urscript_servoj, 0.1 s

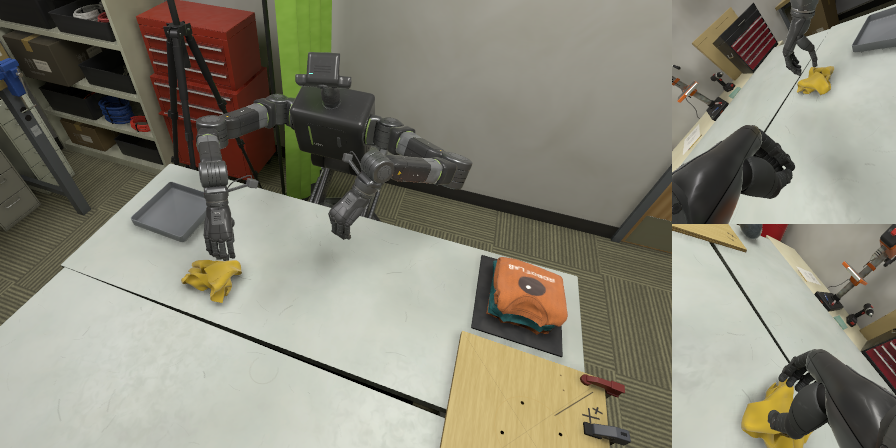R joints 119 19 -87 57 89 -68 14, 726 -80 145, -6 -1 -100, 89 44 -6, 42, tips 15 18 125, 21 75 126, 4 75 125, -13 76 122, -28 77 109. L joints 122 53 -80 97 94 -76 15, 583 211 191, -4 0 -100, -85 53 3, 0, tips 14 -44 123, 22 -52 126, 4 -50 125, -13 -51 121, -27 -53 110. Torso joints 105. Base. Camera 1309 436 1026, -65 -22 -73, -34 94 2
servoj([2.0760, 0.3255, -1.5229, 0.9907, 1.5578, -1.1921, 0.2361]) # right
rq_move(143) # right
set_thumb([0.015, 0.018, 0.125]) # right
set_index([0.021, 0.075, 0.126]) # right
set_middle([0.004, 0.075, 0.125]) # right
set_ring([-0.013, 0.076, 0.122]) # right
set_little([-0.028, 0.077, 0.109]) # right
servoj([2.1362, 0.9178, -1.3925, 1.6879, 1.6462, -1.3344, 0.2601]) # left
rq_move(255) # left
set_thumb([0.014, -0.044, 0.123]) # left
set_index([0.022, -0.052, 0.126]) # left
set_middle([0.004, -0.050, 0.125]) # left
set_ring([-0.013, -0.051, 0.121]) # left
set_little([-0.027, -0.053, 0.110]) # left
set_torso([0.105])
set_base([0.000, 0.000, 0.0000])

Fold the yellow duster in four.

servoj([2.0546, 0.2784, -1.5282, 0.8519, 1.5579, -1.2094, 0.1810]) # right
set_thumb([0.015, 0.018, 0.124]) # right
set_index([0.022, 0.076, 0.126]) # right
set_ring([-0.013, 0.075, 0.122]) # right
set_little([-0.028, 0.078, 0.109]) # right
rq_move(254) # left
set_thumb([0.014, -0.046, 0.122]) # left
set_index([0.021, -0.049, 0.125]) # left
set_middle([0.004, -0.049, 0.125]) # left
set_base([0.000, 0.000, 0.0001])
